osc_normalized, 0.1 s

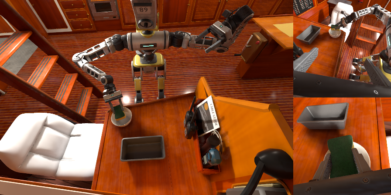R 522 -214 890, 73 29 -62, 30 -95 -8, 47. L 340 277 1214, 18 -81 -56, -98 -17 -7, 110. Camera 961 -15 1617, -59 -2 -81, 3 100 -4

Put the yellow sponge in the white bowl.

[-0.001, 0.012, -0.093, 0.000, 0.000, 0.000, 0.17, 0.000, 0.000, 0.000, 0.000, 0.000, 0.000, -1.00]
